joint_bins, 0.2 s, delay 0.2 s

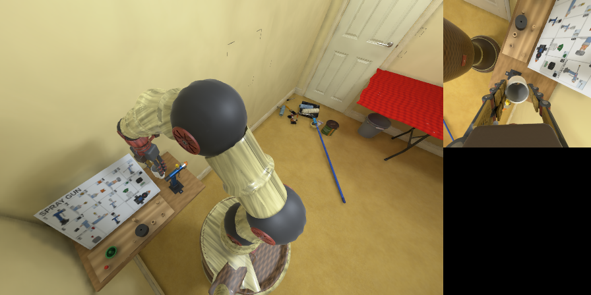R joints -4 -11 42 98 1 50 -107, 492 34 287, 1 1 -100, 94 35 1, 50. Torso joints 272. Base. Camera 21 134 955, 37 -47 -80, -78 -62 0

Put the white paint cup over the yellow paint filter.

143 129 128 128 129 127 72 78 128 128 128 128
